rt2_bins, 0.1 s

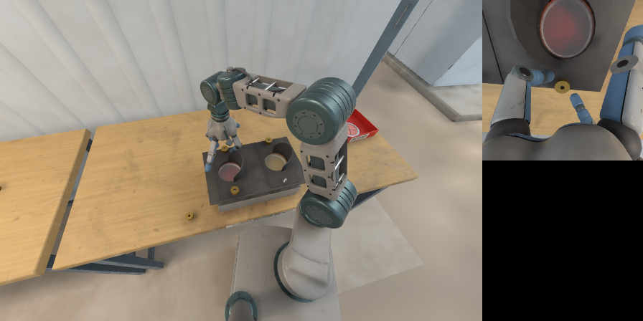R 439 297 143, 0 0 -100, 31 95 0, 50, tips 0 -34 157, 122 0 140, 0 35 158, -122 0 140. Base. Head 7 55. Camera 11 173 686, 56 7 -82, 13 -99 0

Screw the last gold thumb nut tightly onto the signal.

0 126 128 140 128 128 132 176 128 128 128 128 128 128 128 128 128 127 128 127 128 128 128 128 128
